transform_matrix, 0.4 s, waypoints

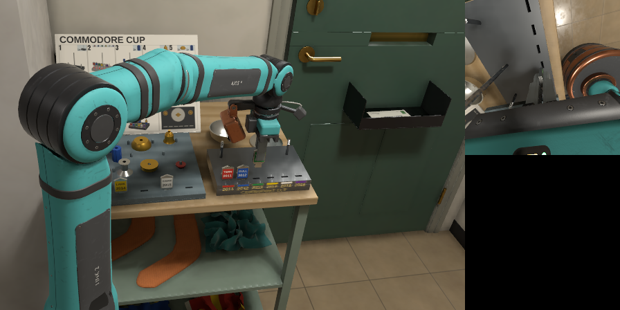R 528 -319 894, 0 0 -100, -97 -25 0, 4. Camera -502 -244 1590, 82 0 -57, 5 -100 8
matrix: 0.254 -0.967 -0.002 0.528 -0.967 -0.254 0.001 -0.319 -0.002 0.002 -1.000 0.894; gripper: 0.004

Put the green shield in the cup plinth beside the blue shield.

matrix: 0.254 -0.967 -0.002 0.528 -0.967 -0.254 -0.002 -0.320 0.002 0.003 -1.000 0.870; gripper: 0.000
